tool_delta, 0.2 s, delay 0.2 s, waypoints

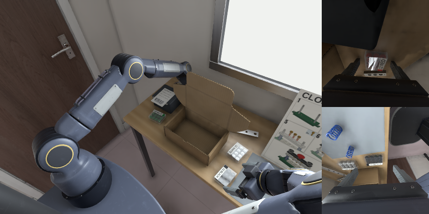R 189 666 251, -39 82 43, -74 0 -67, 104. L 134 727 652, 42 87 -27, 54 -1 84, 90. Base. Camera 745, -8 74 67, 99 11 0

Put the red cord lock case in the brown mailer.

R500500500499499500500 L500500499500500500460 B500500500
